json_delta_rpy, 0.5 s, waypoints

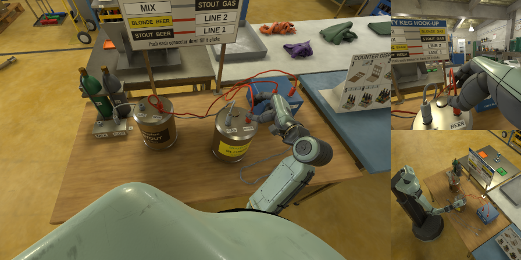R 537 259 309, -4 77 -64, 84 37 39, 35, tips 19 29 148, 30 85 150, 8 83 150, -13 49 80. Base. Head 49 54. Camera 78 55 798, 38 44 -81, 76 -65 0

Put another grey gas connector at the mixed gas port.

{"arm": {"position": {"x": 8.6, "y": -50.0, "z": 24.6}, "rotation": {"roll": -0.3, "pitch": 1.8, "yaw": -2.3}, "grip": 0.30, "thumb": {"thumb_x": -0.3, "thumb_y": 0.8, "thumb_z": 0.0}, "index": {"index_x": 0.4, "index_y": -1.6, "index_z": 0.1}, "middle": {"middle_x": 0.0, "middle_y": -0.1, "middle_z": 0.0}, "ring": {"ring_x": 0.0, "ring_y": -0.4, "ring_z": -0.6}}}
